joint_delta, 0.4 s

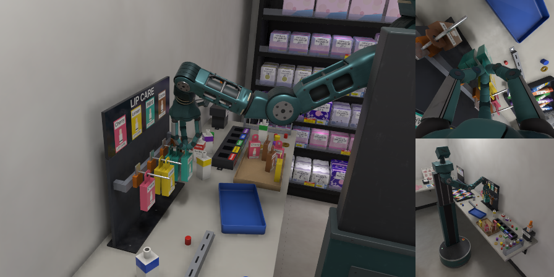R joints -99 50 60 -36 -95 -121, 51 558 249, 0 -6 -100, -85 -52 3, 0, tips 0 -7 152, 9 5 152, -7 4 152. Torso joints 832. Base. Camera -860 232 708, 88 25 -41, 29 -96 5

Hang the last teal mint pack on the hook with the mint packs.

R501517462501519513499t501506496i487491491m509500496 B500500500
